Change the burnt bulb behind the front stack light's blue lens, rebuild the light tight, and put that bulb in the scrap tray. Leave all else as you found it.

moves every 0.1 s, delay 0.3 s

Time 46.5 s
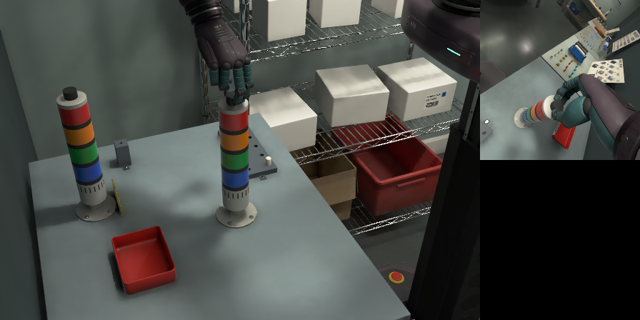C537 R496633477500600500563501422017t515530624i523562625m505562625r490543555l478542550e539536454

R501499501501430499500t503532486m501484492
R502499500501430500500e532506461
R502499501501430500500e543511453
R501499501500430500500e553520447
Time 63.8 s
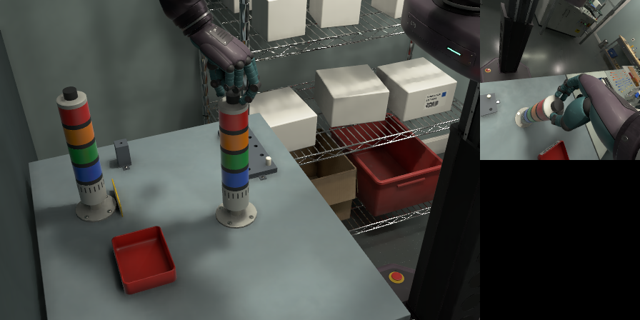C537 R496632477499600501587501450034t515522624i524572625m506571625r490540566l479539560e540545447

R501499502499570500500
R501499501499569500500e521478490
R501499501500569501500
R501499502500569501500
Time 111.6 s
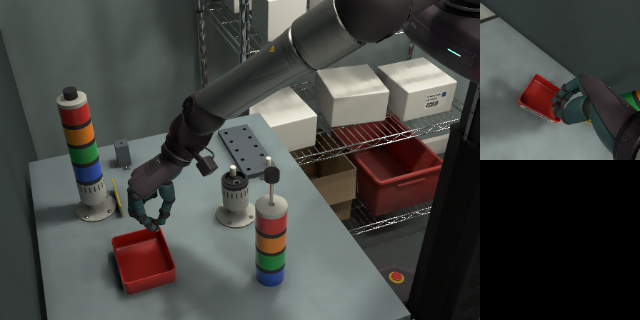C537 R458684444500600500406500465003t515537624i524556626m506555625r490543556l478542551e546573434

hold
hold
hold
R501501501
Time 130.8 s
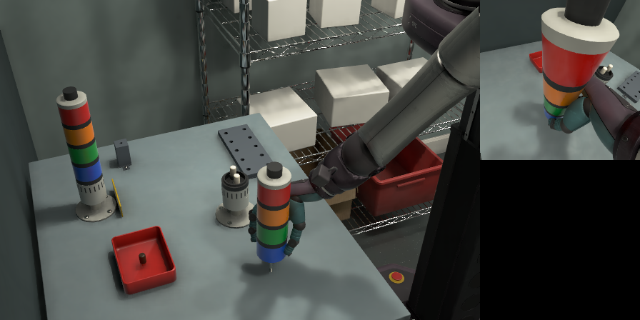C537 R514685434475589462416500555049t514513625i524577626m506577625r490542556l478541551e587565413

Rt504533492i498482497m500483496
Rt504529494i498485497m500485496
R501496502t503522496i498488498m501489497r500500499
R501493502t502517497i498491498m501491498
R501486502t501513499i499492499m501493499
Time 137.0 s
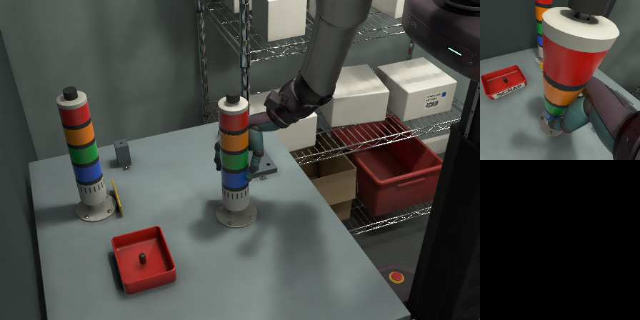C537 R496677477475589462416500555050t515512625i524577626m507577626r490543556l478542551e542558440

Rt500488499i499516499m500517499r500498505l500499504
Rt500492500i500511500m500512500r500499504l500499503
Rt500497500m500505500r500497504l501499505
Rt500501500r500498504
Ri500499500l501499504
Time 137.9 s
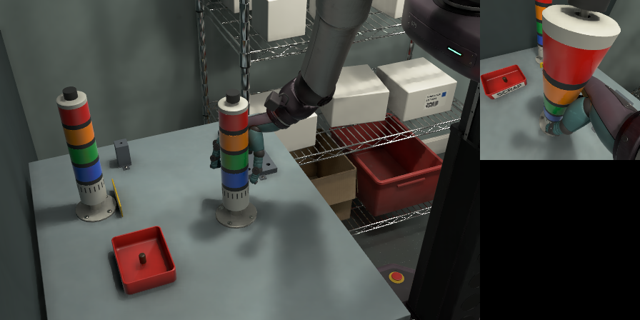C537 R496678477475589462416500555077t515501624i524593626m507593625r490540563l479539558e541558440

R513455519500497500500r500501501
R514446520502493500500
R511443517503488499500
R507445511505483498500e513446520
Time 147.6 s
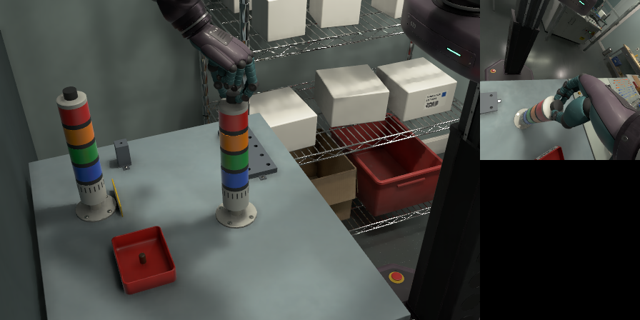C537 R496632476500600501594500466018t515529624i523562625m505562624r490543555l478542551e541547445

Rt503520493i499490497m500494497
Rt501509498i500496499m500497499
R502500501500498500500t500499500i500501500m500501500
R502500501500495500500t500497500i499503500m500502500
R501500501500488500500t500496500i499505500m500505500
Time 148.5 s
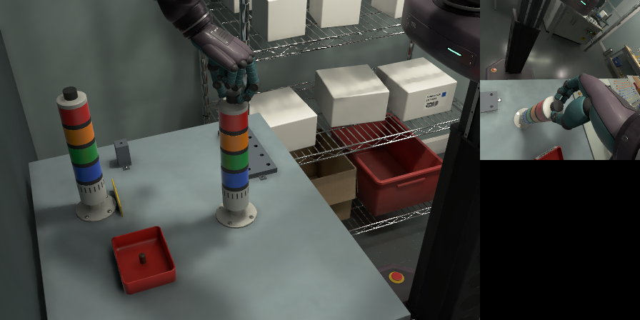C537 R497632477500600500596500471026t515525624i522567625m505565624r490543555l478542551e541550443

R500499500500437500500i501500500r500498504e532503469
R501499500500432500500t500501500l501499504
R501499501501430499500l500500502
R501499501501429500500r500500502e553491467
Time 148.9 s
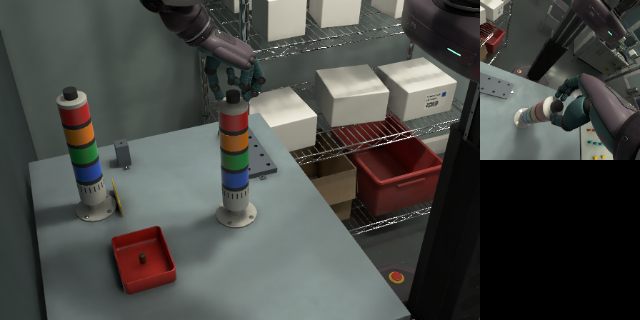C537 R497632477499600500598501521034t515521624i523571625m506571625r490540561l478540556e546552438

R501499501501429500500l500500501
R501499501501429500500r500501501
R501499502501429500500r500501501
R501499502501430500500
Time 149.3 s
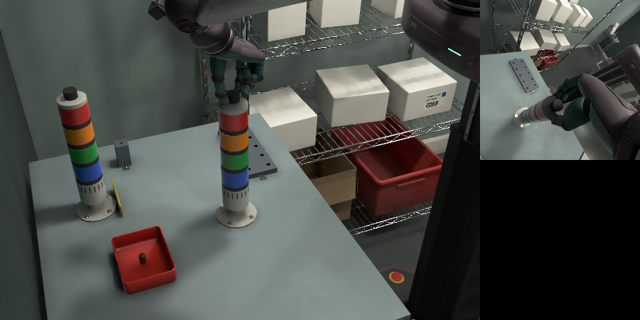C537 R497632476500600499553501585033t515522624i524571625m506571625r490539565l478539559e561550427

R501499502501430501500
R501499502501430501500
R502500502500430501500
R502500502500435501500
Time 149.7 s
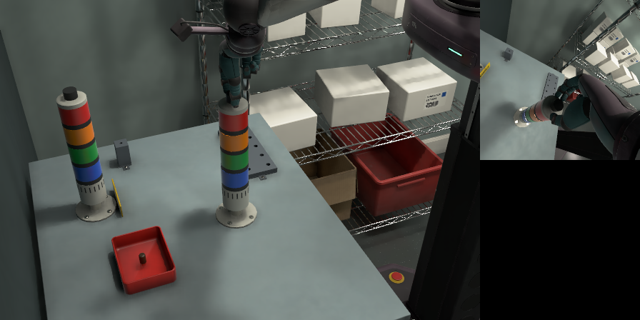C537 R496632477501600499475501597033t515522624i524571625m506571625r490540566l478539560e577540422

R501498501500440501500
R500497499499444502500e462447596
R500496498498448502500
R501497497498450501500
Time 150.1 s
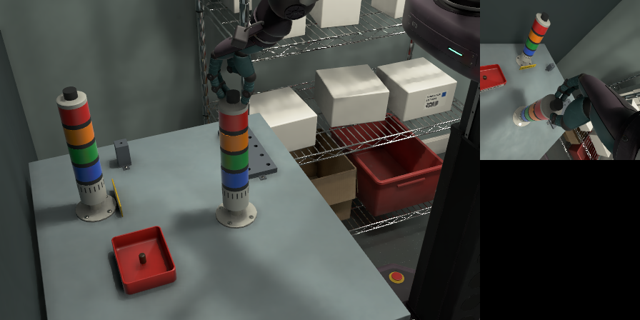C537 R497633477502600501414502551033t515522624i524571625m506571625r490540566l478539560e575517438

R501496498497453501500
R501496499498456501500
R500496500498459501500e483496577
R500497500498461500500e486501569
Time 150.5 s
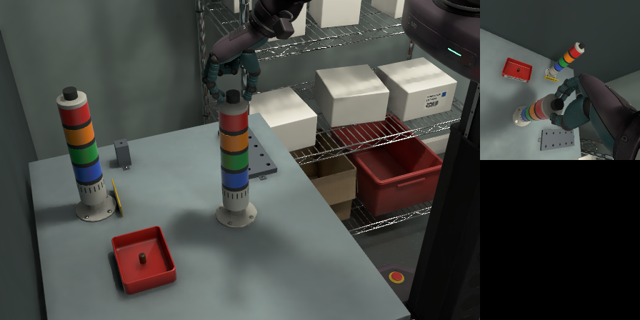C537 R497633477501600502400501494033t515522624i524571625m506571625r490540566l478539560e562503468

R500498501498462500500
R500498502498463500500e489507534
R501499502499463500500e488509507
R502500501499461499500
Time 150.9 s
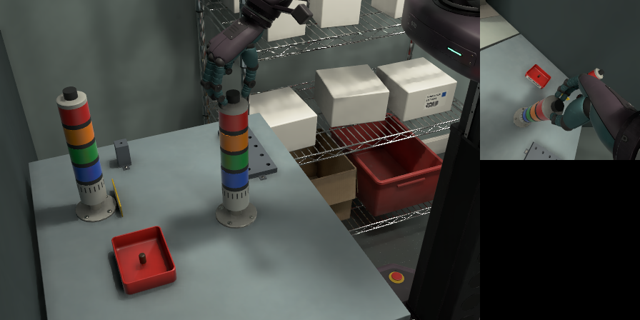C537 R496632476500600501414501449033t515522624i524571625m506571625r490540566l478539560e556501493

R503500500500452499500
R503500502500442499500
R503500503500434499500
R503500503500431499500
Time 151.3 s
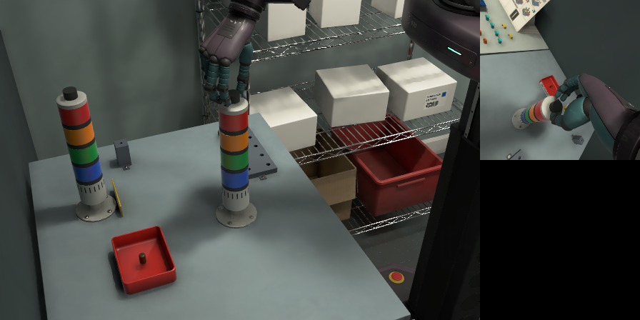C537 R496632476499600500445500417033t515522624i524571625m506571625r490540566l478539560e552503500

R502500503501430499500
R502500502501430499500
R501500502501430499500e478531463
R501500501500430499500e484531443
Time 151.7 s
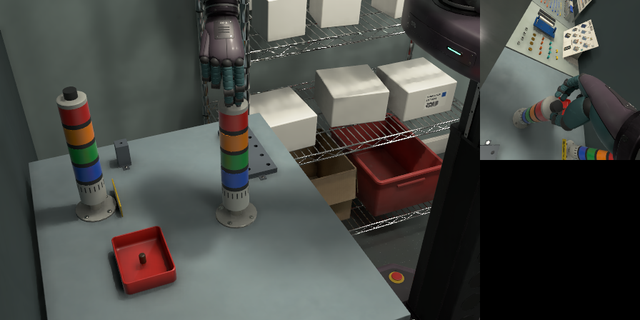C537 R496632476499600500516500401033t515522624i524571625m506571625r490540566l478539560e544510498

R501500500500430499500e492531427
R501499498500429499500e502530419
R501499498500429500500e514528416
R501498498500429500500e525527415
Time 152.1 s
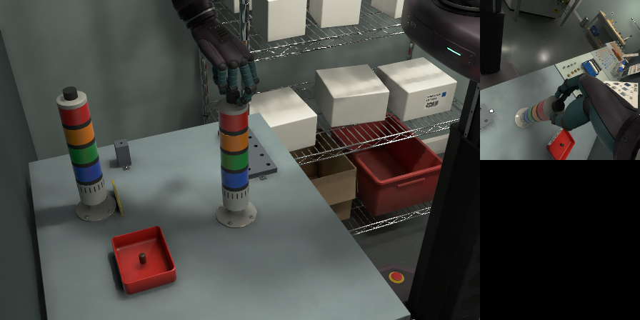C537 R497632477499600500582501443033t515522624i524571625m506571625r490540566l478539560e536520487

R501499498500429500500e536525417
R501498498500429499500e546524420
R501499499501429499500e555525423
R500499499501431500500e562526429
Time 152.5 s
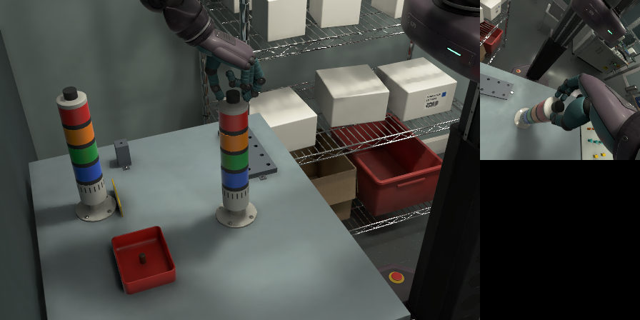C537 R497633477499600500598501520033t515522624i524571625m506571625r490540566l478539560e539529461

R500498500500438500500e561525441
R500498500500449500500e553523455
R500498501500466500500
hold
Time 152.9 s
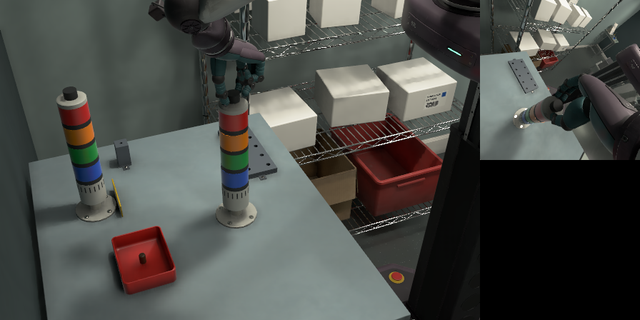C537 R497633477500600500554500584033t515522624i524571625m506571625r490540566l478539560e556536436

hold
hold
hold
R501500501500500501500
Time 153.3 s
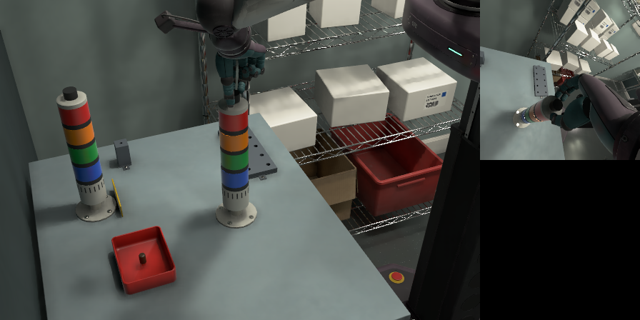C537 R497632476501600500519500598033t515522624i524571625m506571625r490540566l478539560e569541425

hold
hold
hold
R500499502t500511500i500490500m500489500e501506497
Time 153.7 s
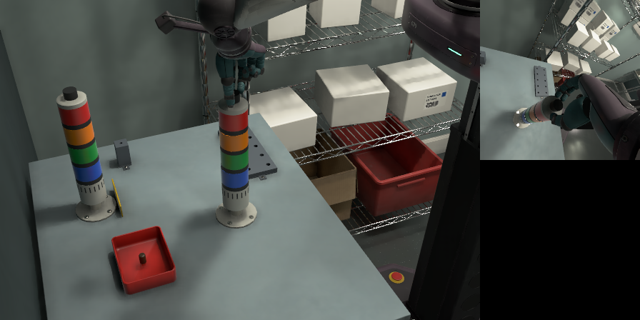C537 R497632476500600500519500598033t515522624i524571625m506571625r490540566l478539560e570541425

Rt500505499i500499500m500498499e501509496
R500499502500501500500t500503500i500498500m500496500e502511495
R501498502500502500500t500499500i500496500m500496500e502511495
R501499502500504500500t500498500i500496500m500496500e499512496
R501499502500507500500i500496500m500495500e498514496
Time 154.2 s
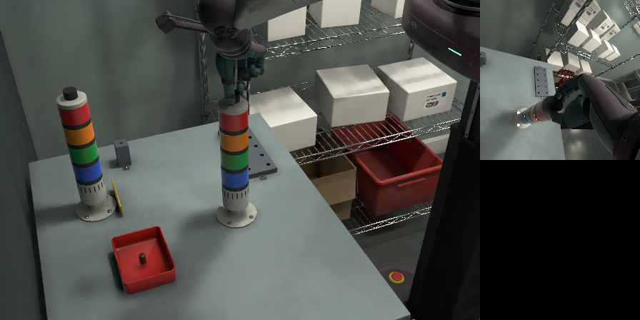C537 R496632476500600500519500598022t515528624i524565625m506565625r490540566l478539560e570543424

R500500501500515500500t500504499i499499500m500498499e491519498
R500500501500523500500t501511498i499496499m500495498r500500498l500500498
R500500501499535500500t501512498r500500497l501500497
R501500502499545500500t502512497i499495498m499494497
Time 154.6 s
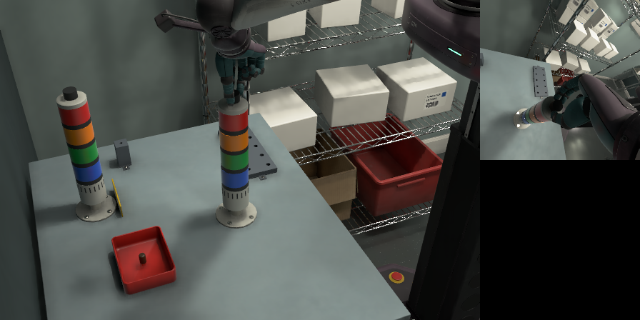C537 R497632477500600500523500597022t515526624i524564625m506563626r490540566l478539560e571546422

R501499502499556500500t502513497i499493498m499492497r500500497l501501497
R501500502499563500500t502515496i499492498m499491497r500500497
R501499502499567500500t502517495i499491497m500491496l500500498
R501500502499569499500t503520494i498491497m500490496r500500497l500500498e456491542
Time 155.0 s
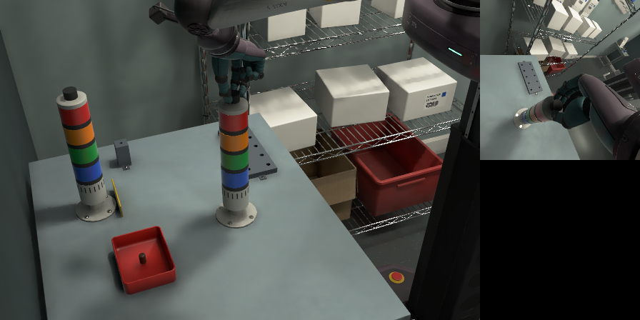C537 R496632476499600500555500584019t514529624i524563625m506563625r490540563l479539557e563552425

R501500502499570499500t503521493i498490497l500500498e461479546
R500499502499570499500i498491497r500501497l500501498e468466550
R501499502499570500500l500501498
R501499502499570500500
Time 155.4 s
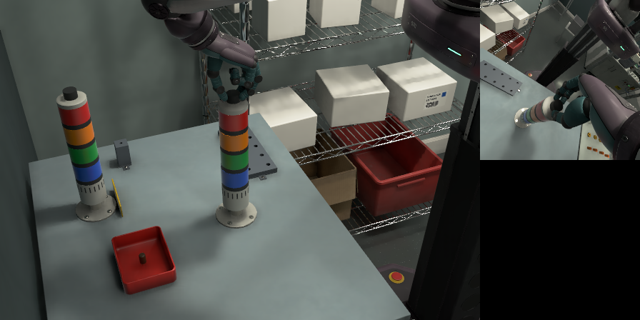C537 R497632476499600501597501525018t514529624i524562625m506562625r490540560l479540555e548553435

R501499502499570500500r499501499l500501498
R501499502499570500500
R501499502499570500500
R501499501500571500500m499489495r500501499
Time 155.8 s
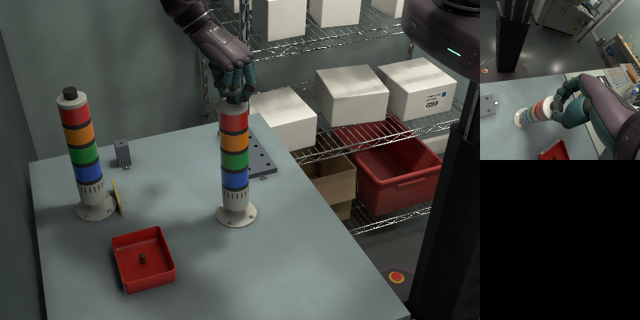C537 R496632477500600501585501448018t514529624i523562625m506562625r490541557l478541552e540543449

R501499501500571500500
R502500501500571501500
R502500501500570501500
R502499501500570501500e539480475
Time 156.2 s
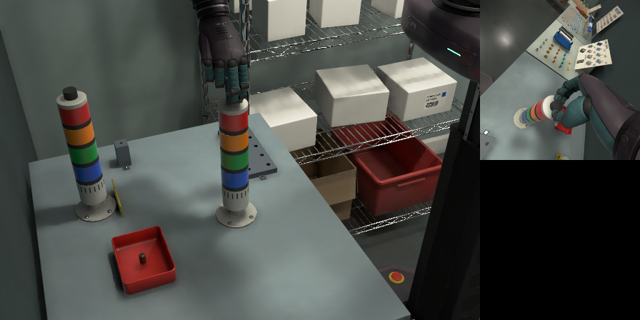C537 R496632477500600500522500402018t514529624i523563625m506562625r490542557l478542551e541536452

R501499502500570500500
R501500501500570500500
R502500502500570500500e553486470
R502500502501569501500m500491496r500501500
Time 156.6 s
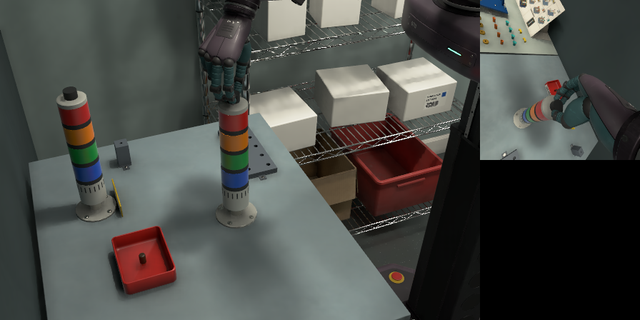C537 R496632477500600500444500417018t515529624i523563625m505562625r490542556l478542551e551527447

R502500501501565501500
R502500501501560500500
R501500502501557501500
R500499502501556501500e488466546
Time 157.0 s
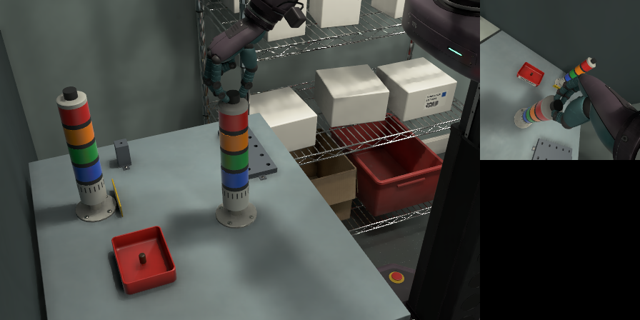C537 R496632477501600499402501482018t515529624i523562625m505561625r490542556l478542551e567522438

R500499501502559501500
R501499501501563500500
R502499501500566499500
R502500501499568498500
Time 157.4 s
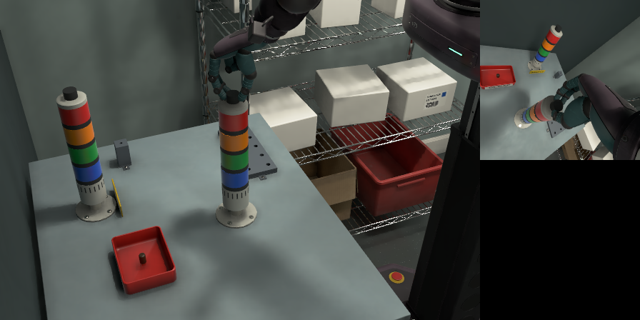C537 R496632477499600499412500548018t515529624i523562625m506561624r490543556l478542551e571510448

R502500501499569498500
R501500500499570498500e463529503
R501500500500570499500
R501500501500570499500
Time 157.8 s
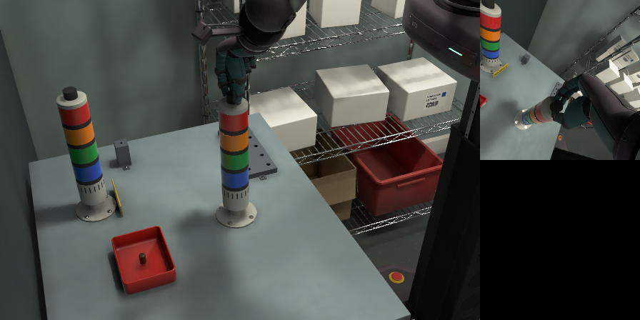C537 R496632477498600500468500595018t514528624i523562625m505561625r490543556l478542551e563511452

R501500501500569499500
R501500501499569499500
R500500501499567499500e467519527
R500500501499561499500
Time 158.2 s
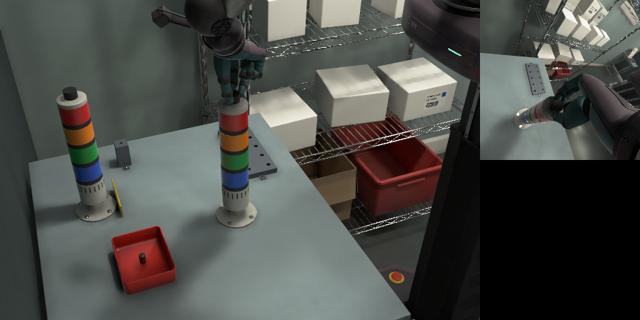C537 R496632477499600500547500588018t514528624i523562625m505561625r490543556l478542551e552521453

R501500502499553499500e481512518
R501500502499547499500e491522491
R501500502499542499500e498539466
R501500502500538500500e503557449
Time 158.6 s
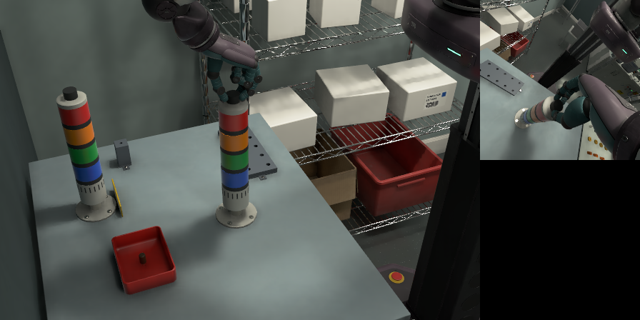C537 R496633477499600501595500531018t514529624i523562625m505561625r490543556l478542551e541527460

R501499502500529501500e504560453
R500499501500517501500
hold
R501499502499502501500
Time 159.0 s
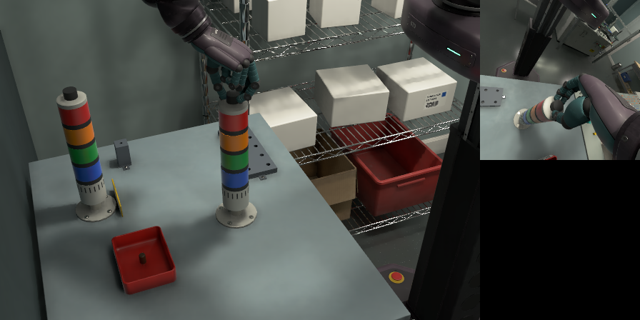C537 R497633477501600500598499480018t513529624i523562625m505561625r490543556l478542551e540538453

hold
Rt502518495i499493498m500493498
R501500502500500500500t502520493i499492497m500492497
Rt502516496i499494498m500494498
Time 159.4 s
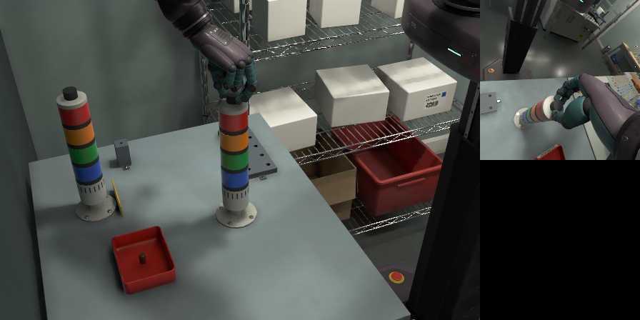C537 R496632477500600500594500465018t514529624i523562625m505561625r490543556l478542551e541547445

Rt501505499i500498499m500498499
R501499501500499500500t500499500i500501500m500501500
R501500501500497500500t500497500i500503500m500503500
R501500501500494500500t500495500i500505500m500505500
R501500501500489500500t501494500i500507500m500509500r500498503l500499504e502506495
R500499501500481500500t501496500m501507500r500497504l500499503
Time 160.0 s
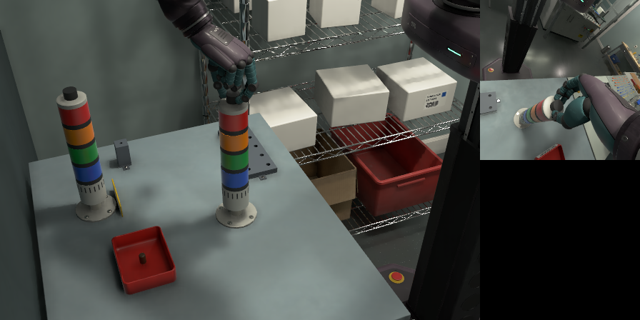C537 R497632477500600500594500465020t514528624i523563625m505563625r490543556l478542551e541547445

R500499501500469500500m501504500r500498506l501498506
R501499501500457500500t501500500r500500504l500500503
R501500501500445500500r500500503l500500503e524505473
R501500501500437500500r500500502l500500502
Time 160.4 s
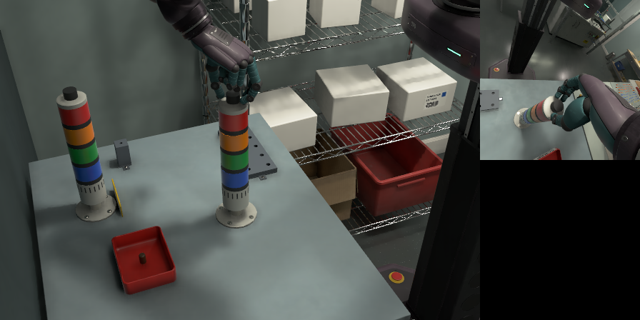C537 R496633477500600500597500476033t514522624i523570625m506571625r490541559l478541553e541549444

R501499501501433500500r500500502
R501499501501431500500r500500502
R501498501501430500500r500500502l501500501e552488468
R501498501501430500500
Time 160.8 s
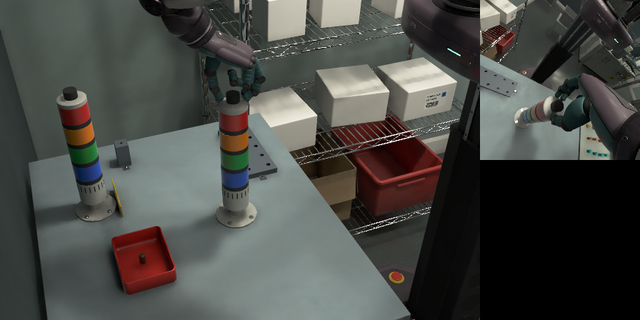C537 R496633477499600499595501532034t515522624i523571625m506572625r490540563l478540557e548549436

R501498501501430500500
R501499501501430500500l500499501
R501499502501430500500
R501499502501431501500
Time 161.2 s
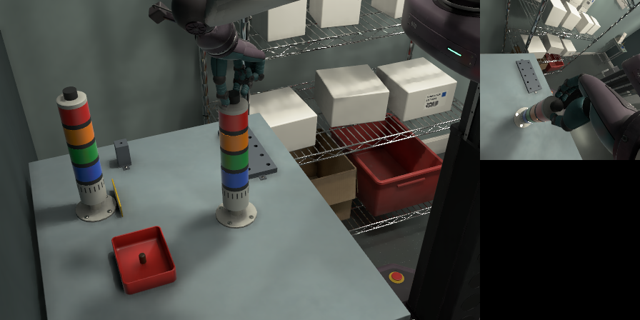C537 R496633477500600499543501590034t515522624i523571625m506572625r490540566l479540559e564545426

R501500502500431501500
R502500502500432501500
R502500502500436501500
R502499501500440501500
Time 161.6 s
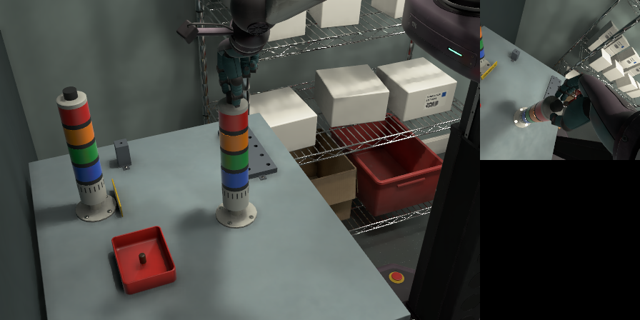C537 R496633477501600499465501594034t515522624i523571625m506572625r490540566l479539560e578533426

R501498500499444502500e463451589
R500497499499447502500
R501497498498449501500
R501496498498452501500
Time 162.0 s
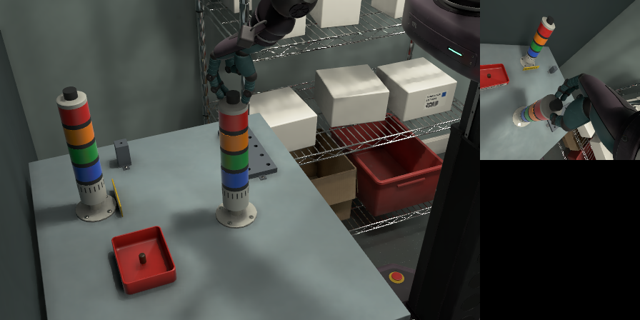C537 R497633477502600501411501545034t515522624i523571625m506572625r490540566l479539560e571512445

R501496500498455501500e478489584
R500496500498457501500e482496575
R500498500498458500500e485502566
R500498501498459500500e486506545
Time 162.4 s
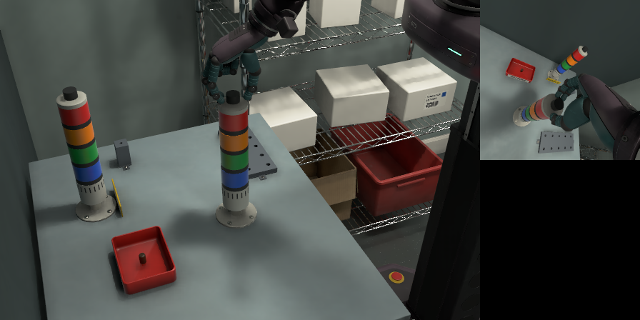C537 R497633477501600502401501487034t515522624i523571625m506572625r490540566l479539560e560502474

R501499502498459500500e486509518
R502499502499457499500e484512498
R503500501500450499500
R503500501500442499500
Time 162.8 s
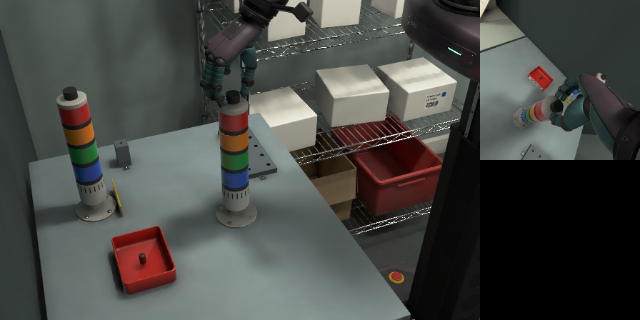C537 R496632476499600501419500442034t515522624i523571625m506572625r490540566l479539560e554501495

R503500502500435499500
R503500503500432499500
R502501503501431499500
R502500503501431499500
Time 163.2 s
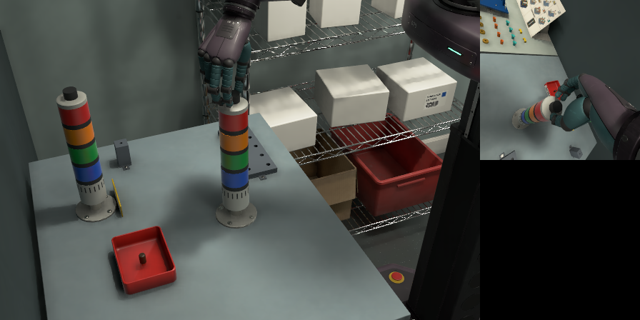C537 R496632476499600500454499411034t515522624i523571625m506572625r490540566l479539560e549506494

R501500502501431499500
R501500501500431499500e482529466
R501500500500431499500e489530446
R501500500500430499500e499530429
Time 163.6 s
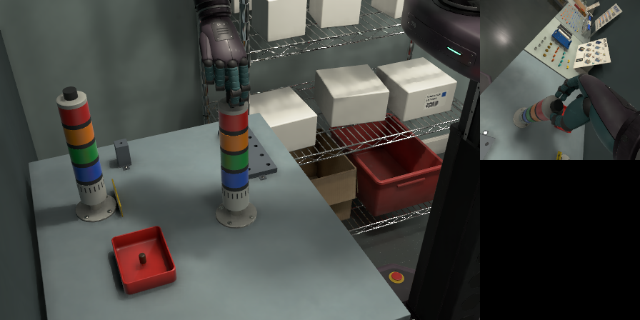C537 R496633477499600500539501408034t515522624i523571625m506572625r490540566l479539560e540515491

R501499498500430500500e510529420
R501499498500431500500e520527418
R501498498500438500500e526524425
R501498499501448499500e528521437
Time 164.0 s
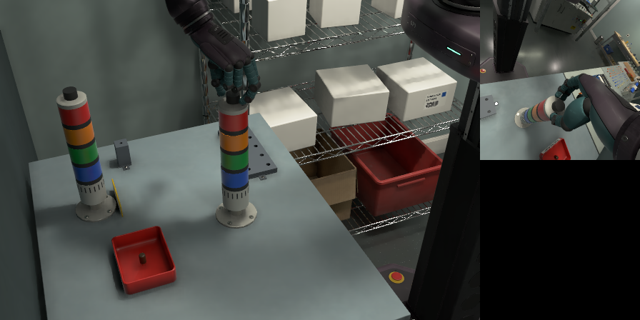C537 R496633478499600500593500463034t515522624i523571625m506572625r490540566l479539560e536524477

R500498499501465500500
R500499500e512509477
R500499501500493500500
hold
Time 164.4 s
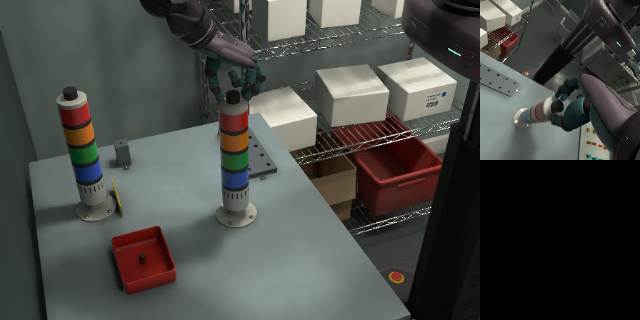C537 R497633477500600500594500534034t515522624i523571625m506572625r490540566l479539560e543531452

hold
hold
R501500500t500510500i500491500m500489500
Rt500511500i500490500e501505495
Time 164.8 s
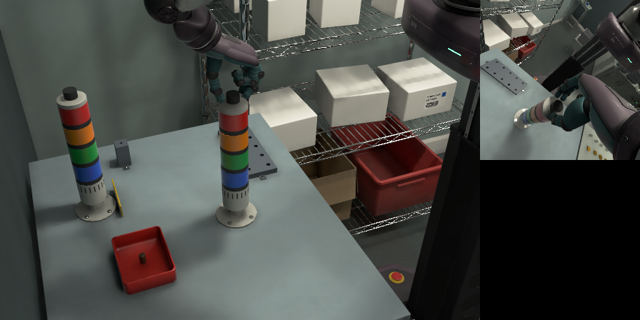C537 R496632477500600500587500549034t515522624i523571625m506572625r490540566l479539560e547533447

R501501500499501500500t500505501i500495501m500496500
R501500501500502500500t500504499i500501500m500500499r500500499l500500499
R501500501500504500500t501512496i499498498m499497497r500500497l501500498
R501500501500507500500t502521493i499493497m499492496l501500497
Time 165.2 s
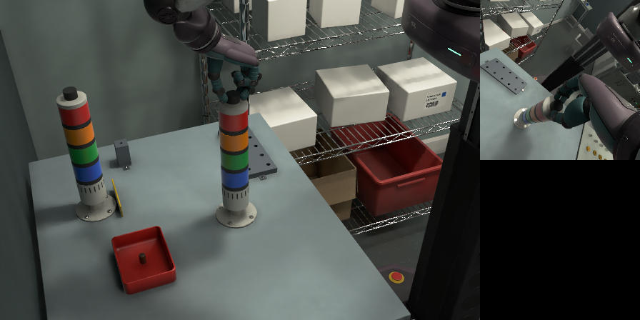C537 R496632476500600500587500549021t515528625i524564625m506563626r490540566l479539560e547534446

R501500502500515500500i499492497r500500497
R502499502500524500500t502520493i499490497m500491497r500500497l501500497
R502499502500535500500i499489497r500500497
R502499502499546500500r500500497l500501498
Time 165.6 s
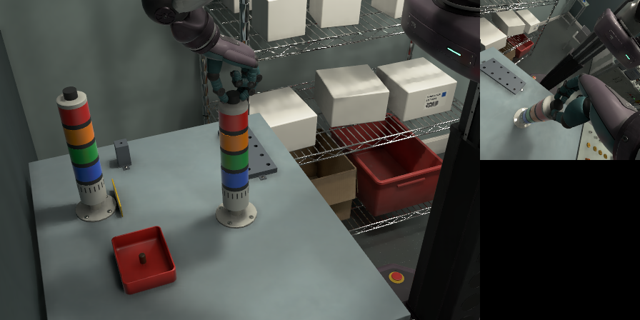C537 R496633476500600500590500544018t515530624i523565625m506563624r490540563l479539557e546535446

R502499502499556500500t502521493i498491497r500500497l500500498
R502499502499563500500
R502499502499567500500t503521493i498492498r500501497l500501498
R502499501499569500500
